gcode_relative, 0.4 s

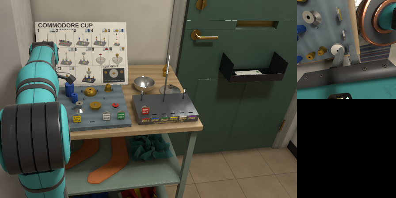R 413 112 879, 1 -1 -100, -96 -27 0, 19. Camera -502 -244 1590, 82 0 -57, 5 -100 8

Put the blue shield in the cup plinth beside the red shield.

G91 G1 X-3.1 Y10.3 Z-5.7 A0.2 B0.2 C0.4 S19.1
